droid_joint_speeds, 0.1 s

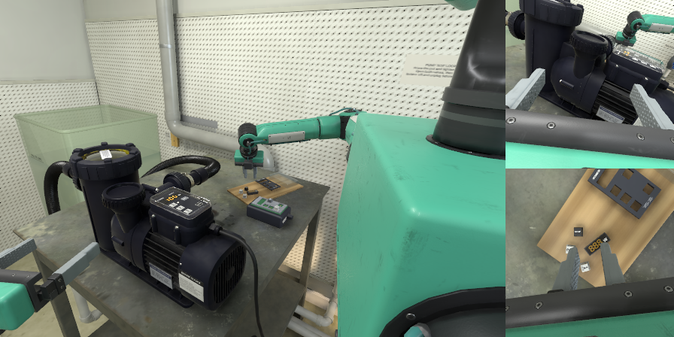R joints 33 87 -43 107 -118 87 100, 464 -634 101, 4 -39 -92, -98 -19 4, 28. L joints 28 19 -13 107 -84 69 -41, 579 65 240, 14 -99 -7, -98 -15 10, 110. Torso joints 720. Base. Camera 197 288 534, 25 -89 -39, -96 -29 5

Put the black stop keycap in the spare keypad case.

[0.01, -0.35, -0.02, -0.44, -0.35, 0.07, 0.26, 0.75, 0.00, 0.00, 0.00, 0.01, 0.00, 0.00, 0.00, 0.00, 0.000, 0.000, 0.000, 0.00]
